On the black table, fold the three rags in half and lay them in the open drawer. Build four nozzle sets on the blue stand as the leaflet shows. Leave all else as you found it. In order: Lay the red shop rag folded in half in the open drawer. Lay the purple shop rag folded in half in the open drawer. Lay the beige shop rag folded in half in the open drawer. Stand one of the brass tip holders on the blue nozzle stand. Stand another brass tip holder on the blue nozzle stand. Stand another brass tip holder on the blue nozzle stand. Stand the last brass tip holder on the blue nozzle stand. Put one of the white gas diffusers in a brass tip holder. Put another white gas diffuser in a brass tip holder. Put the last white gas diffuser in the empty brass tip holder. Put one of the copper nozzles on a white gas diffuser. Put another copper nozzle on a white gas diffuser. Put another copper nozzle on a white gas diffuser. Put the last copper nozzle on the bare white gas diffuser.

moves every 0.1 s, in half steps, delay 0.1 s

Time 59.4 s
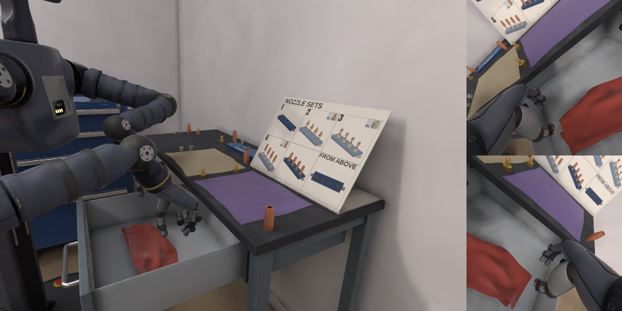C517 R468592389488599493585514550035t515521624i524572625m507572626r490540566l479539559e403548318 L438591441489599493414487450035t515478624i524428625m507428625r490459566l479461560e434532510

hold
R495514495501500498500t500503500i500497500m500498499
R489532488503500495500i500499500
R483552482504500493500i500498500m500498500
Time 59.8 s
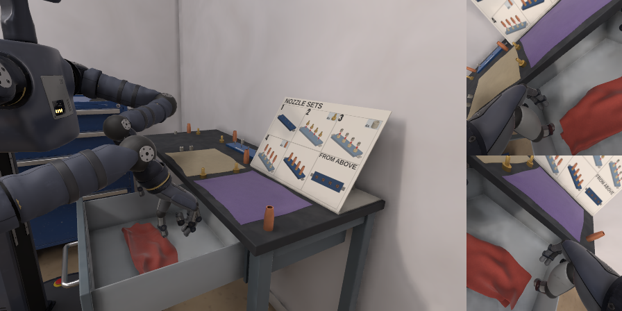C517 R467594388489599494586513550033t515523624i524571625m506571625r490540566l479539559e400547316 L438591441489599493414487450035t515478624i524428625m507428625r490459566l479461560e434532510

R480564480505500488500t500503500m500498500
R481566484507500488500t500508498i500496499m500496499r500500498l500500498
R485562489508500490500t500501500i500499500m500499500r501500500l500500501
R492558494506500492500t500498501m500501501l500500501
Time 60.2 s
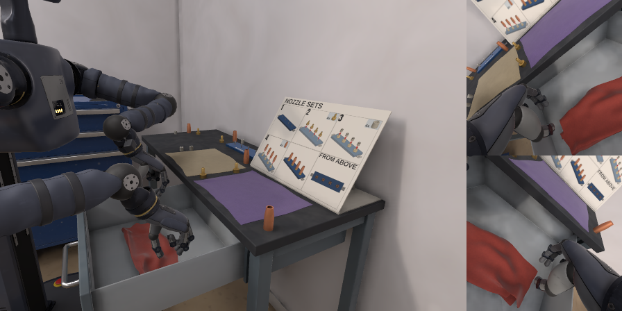C517 R464607385497600498586504550024t515528623i524568625m506568624r490540565l479539558e391547313 L438591440489599493414487450035t515478624i524428625m507428625r490459566l479461560e434533510

R497556497503500495500m500502501r500500501
R498546499
R500538500499500498500t500499500
R500528500
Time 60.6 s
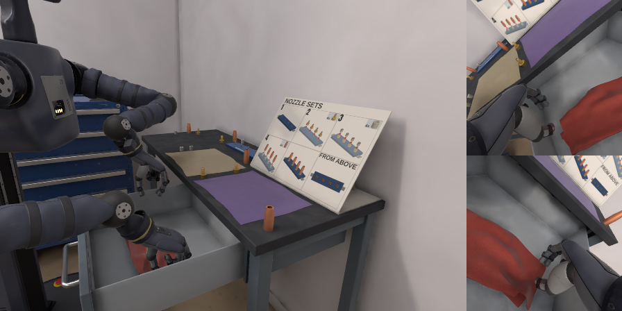C517 R463617384500600500586500551029t515525625i524569625m506569625r490540566l479539560e389551315 L438592440489599493414487450035t515478624i524428625m507428625r490459566l479461560e434533510

R499520502
R500512500
R500506500
hold
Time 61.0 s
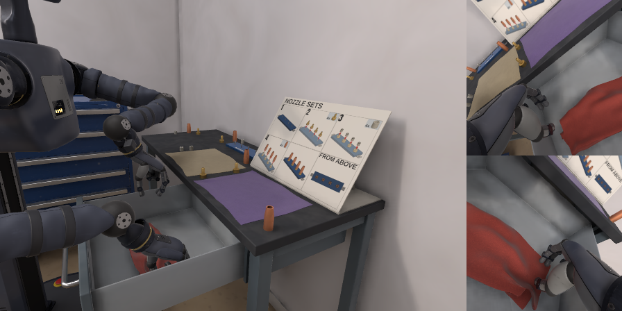C517 R463621384500600500586500551030t515524624i524569625m506569625r490540566l479539560e389553316 L438591441489599493414487450035t515478624i524428625m507428625r490459566l479461560e434532510

hold
Rt500505500i500496500m500495500
hold
Rt500505500m500495500
Rt500505500i500496500m500495500
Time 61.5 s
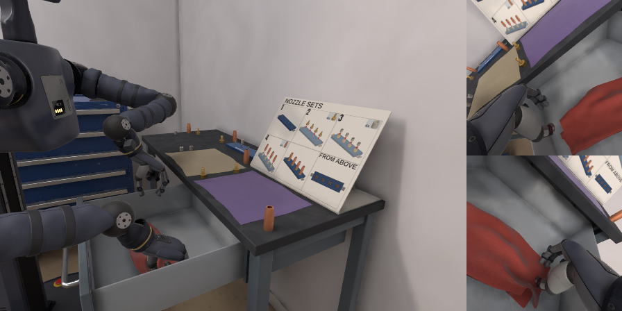C517 R463621384500600499586500551022t515527624i523565625m506565625r490540566l479539560e389553316 L437591441489599493414487450035t515478624i524428625m507428625r490459566l479461560e434533510

Rt500505500i500496500m500495500
Rm500495500
Rt500505500i500496500m500495500
Rt500505500i500496500m500495500
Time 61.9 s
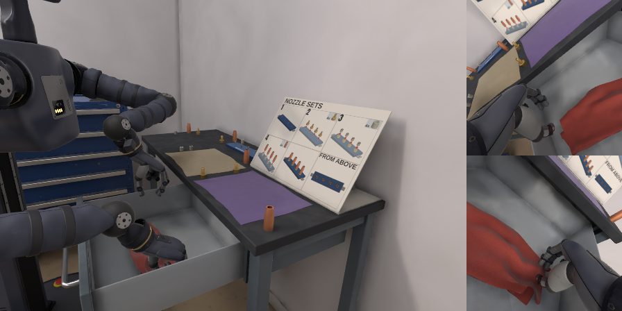C517 R463621384500600499586500551013t515532625i524561625m506559625r490540566l479539560e389553316 L437591441489599493414487450035t515478624i524428625m507428625r490459566l479461560e434533510

Rt500505500i500496500m500495500
Rt500506500i500495500m500494500
Rt500506500i500495500m500494500
Rt501502499i500494499m500494499
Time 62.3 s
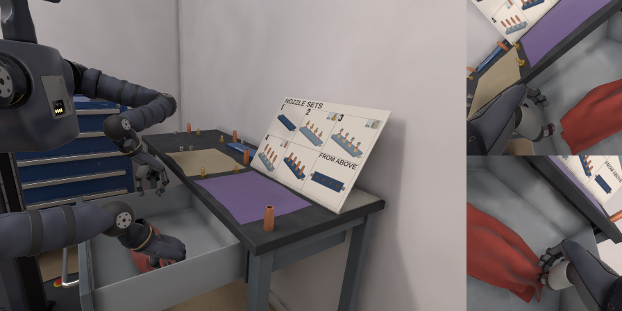C517 R463621384500600500586500551006t514534626i524559626m507553626r490540566l479539560e389553316 L437591441489599493414487450035t515478624i524428625m507428625r490459566l479461560e434533510

Ri499492499m500493499
Ri499492499
Rt501505499i499497499m499498499
Rt501512497i498495497m499497497r500500499l500500499
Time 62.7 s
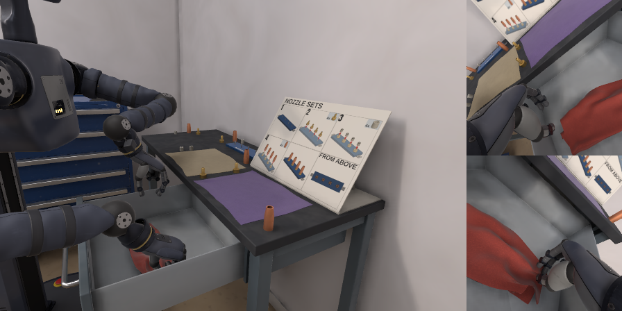C517 R464621384501600500586500551005t514532625i525555627m507549626r490540566l479539560e389553316 L438591441489599493414487450035t515478624i524428625m507428625r490459566l479461560e434533510

Rt502518495i498493496m499494496r500500497l501500497
Rt503520494i498491496m499492496
Rr500500497
Rr500500497l501500497
